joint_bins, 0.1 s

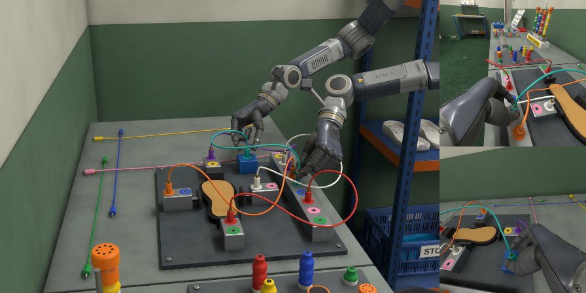R joints 61 38 -91 71 51 -22 45, 584 -183 81, 21 64 -74, 93 -36 -4, 11, tips 15 29 124, 15 66 125, 7 44 74, -9 40 66, -21 39 59. L joints -77 39 67 54 -92 -66 143, 528 8 82, 62 -5 -78, -10 -100 -1, 2, tips 13 -35 125, 16 -58 126, 6 -45 63, -10 -43 56, -22 -41 51. Torso joints 731. Base. Camera 1061 981 593, -30 -88 -38, -94 33 0

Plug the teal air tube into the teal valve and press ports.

128 128 128 128 128 128 128 28 128 128 128 128 128 128 128 128 128 128 128 128 128 128 128 129 128 128 127 128 128 129 0 128 128 128 128 128 128 128 128 128 128 128 128 128 128 128 128 128 128 128
